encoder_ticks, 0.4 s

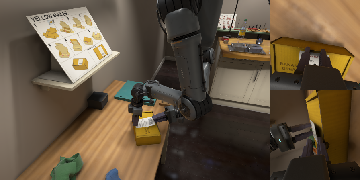R joints -22 9 -76 62 56 26 110, 130 51 905, 84 47 -26, -23 -13 -97, 14. L joints -22 7 -39 101 49 -72 20, 233 109 900, 8 5 -100, 49 -87 0, 26. Torso joints 764. Base. Camera -51 826 1569, 32 -80 -51, -93 -37 0
1793,2146,1186,2752,2682,2346,3301,14,1798,2126,1601,3201,2611,1232,2271,26,764,0,0,2048

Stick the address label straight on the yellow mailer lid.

1752,2141,1210,2698,2701,2416,3329,14,1795,2120,1607,3192,2601,1245,2275,26,764,0,0,2048
